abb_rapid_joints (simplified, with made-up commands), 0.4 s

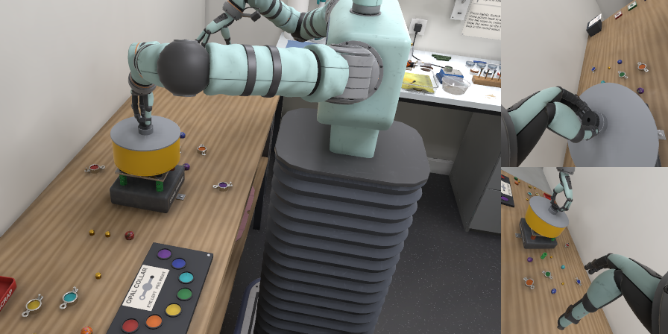R joints 27 58 -7 132 99 -106 55, 398 -237 302, 0 0 -100, 87 50 0, 81, tips 13 -10 103, 18 89 104, 3 90 105. L joints 90 53 -93 99 98 -49 33, 498 94 231, -9 10 -99, -67 73 13, 22, tips 12 -22 105, 18 -57 105, 4 -55 105. Torso joints 342. Base. Camera 99 1081 822, 10 -82 -57, -98 -17 7
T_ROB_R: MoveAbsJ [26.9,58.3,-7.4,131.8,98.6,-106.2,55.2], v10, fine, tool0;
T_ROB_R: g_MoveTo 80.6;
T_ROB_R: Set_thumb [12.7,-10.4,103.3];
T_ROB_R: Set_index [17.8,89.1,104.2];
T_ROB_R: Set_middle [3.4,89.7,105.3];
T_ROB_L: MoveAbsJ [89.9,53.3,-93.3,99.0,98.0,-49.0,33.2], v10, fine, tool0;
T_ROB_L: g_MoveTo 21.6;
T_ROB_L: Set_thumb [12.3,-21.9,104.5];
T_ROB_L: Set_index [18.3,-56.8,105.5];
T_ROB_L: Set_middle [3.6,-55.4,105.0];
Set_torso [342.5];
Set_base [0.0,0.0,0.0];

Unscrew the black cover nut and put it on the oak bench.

T_ROB_R: MoveAbsJ [27.6,59.0,-7.0,131.9,99.7,-106.4,55.7], v10, fine, tool0;
T_ROB_R: Set_thumb [12.6,-10.3,103.3];
T_ROB_R: Set_index [17.8,89.0,104.3];
T_ROB_R: Set_middle [3.4,89.6,105.3];
T_ROB_L: MoveAbsJ [100.8,46.7,-103.3,104.9,85.5,-70.8,113.1], v150, fine, tool0;
T_ROB_L: g_MoveTo 6.8;
T_ROB_L: Set_thumb [18.3,-37.9,99.5];
T_ROB_L: Set_index [17.3,-44.1,102.6];
T_ROB_L: Set_middle [4.1,-51.3,103.8];
Set_torso [337.1];
Set_base [-0.2,0.0,0.0];
